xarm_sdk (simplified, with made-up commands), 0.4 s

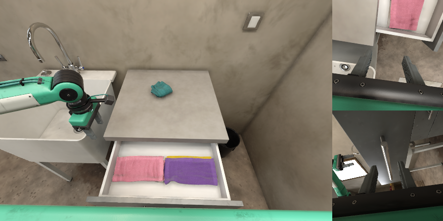R 141 -58 765, 82 57 -10, -9 -4 -100, 40. L 435 276 1003, -1 0 -100, -100 1 1, 60. Base. Camera 131 2 1458, 66 1 -75, 2 -100 0
right.set_servo_cartesian([141.4, -57.6, 764.8, -95.5, 0.8, -55.4])
right.set_gripper_position(312)
left.set_servo_cartesian([434.8, 275.6, 1002.6, 179.7, 0.0, -90.8])
left.set_gripper_position(466)
base.move(0.0, 0.0, 0.0)

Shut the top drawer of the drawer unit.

right.set_servo_cartesian([179.2, -31.6, 759.8, -95.5, 0.8, -55.4])
left.set_servo_cartesian([434.8, 275.7, 1002.6, 179.7, 0.0, -90.8])
